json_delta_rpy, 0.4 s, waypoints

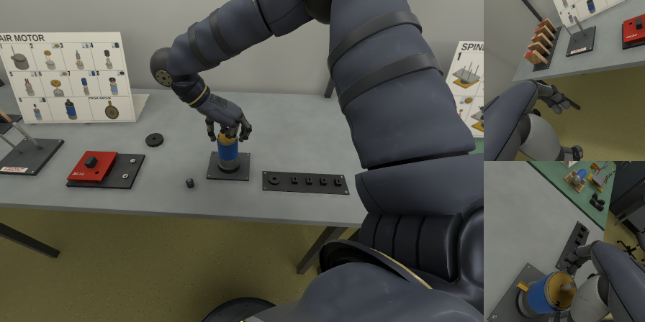R 500 -227 131, 0 0 -100, -53 -85 0, 60, tips 7 9 124, 23 85 125, 6 83 125, -10 43 57, -22 41 51. L 436 431 222, 0 -1 -100, -100 0 0, 56, tips 15 -11 124, 24 -82 126, 7 -82 125, -10 -41 66, -21 -39 59. Base. Head -31 50. Camera 117 -40 528, 55 -33 -76, -52 -86 0

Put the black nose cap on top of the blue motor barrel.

{"right": {"position": {"x": 40.7, "y": 30.8, "z": 61.6}, "rotation": {"roll": 0.0, "pitch": 0.0, "yaw": 19.6}, "grip": 0.77, "thumb": {"thumb_x": 7.3, "thumb_y": -6.2, "thumb_z": 0.6}, "index": {"index_x": 0.0, "index_y": 6.8, "index_z": -0.1}, "middle": {"middle_x": 0.2, "middle_y": 8.0, "middle_z": -0.1}, "ring": {"ring_x": 0.0, "ring_y": -2.0, "ring_z": 7.0}, "little": {"little_x": 0.3, "little_y": -1.6, "little_z": 5.4}}, "left": {"position": {"x": -0.6, "y": -0.1, "z": 0.3}, "thumb": {"thumb_x": 0.0, "thumb_y": -0.1, "thumb_z": 0.0}, "index": {"index_x": 0.0, "index_y": -0.2, "index_z": 0.0}, "middle": {"middle_x": 0.0, "middle_y": -0.1, "middle_z": 0.0}, "ring": {"ring_x": 0.0, "ring_y": 0.1, "ring_z": -0.5}, "little": {"little_x": 0.0, "little_y": -0.1, "little_z": -0.4}}, "base": {"forward": -0.1, "left": 0.0, "turn_left": 0.0}}
